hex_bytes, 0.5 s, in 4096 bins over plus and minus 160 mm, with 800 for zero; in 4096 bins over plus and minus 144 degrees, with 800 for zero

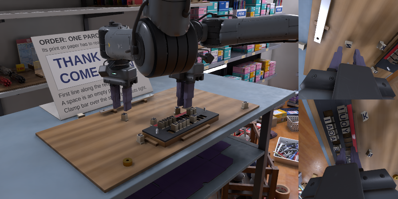R 99 300 783, -4 99 -11, -68 5 73, 15. L -94 313 808, 0 100 0, 84 0 -54, 32. Base. Camera 1177, -1 34 94, 100 3 0

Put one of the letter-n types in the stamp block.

7DC8038807FD8007FDFF87F87FF8D480080080EA86800800800
